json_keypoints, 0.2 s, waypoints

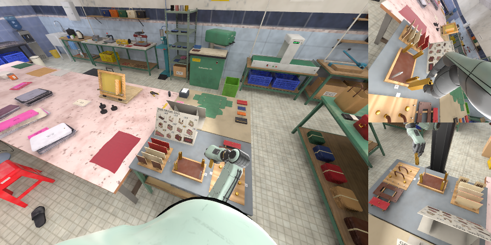R 526 14 274, 26 -9 -96, 29 96 -1, 7, tips 19 37 148, 22 72 150, 8 54 76, -13 52 68. Base. Head 23 46. Camera 104 31 1009, 64 27 -72, 39 -92 0
{"arm": {"points": [494.4, 24.3, 389.6, 522.2, 1.0, 274.4, 529.9, 26.7, 274.2], "thumb": [19.2, 37.3, 148.3], "index": [21.8, 72.1, 150.2], "middle": [8.3, 54.4, 76.0], "ring": [-13.3, 51.8, 67.7]}, "base": [0.0, 0.0, 0.000], "head": [0.401, 0.798]}

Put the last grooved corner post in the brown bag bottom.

{"arm": {"points": [462.7, 52.3, 402.1, 493.7, 40.7, 286.3, 494.7, 60.7, 286.3], "thumb": [20.9, 52.5, 143.7], "index": [23.6, 57.8, 145.3], "middle": [8.3, 53.8, 76.2], "ring": [-13.3, 51.2, 68.0]}, "base": [0.2, 0.0, 0.000]}
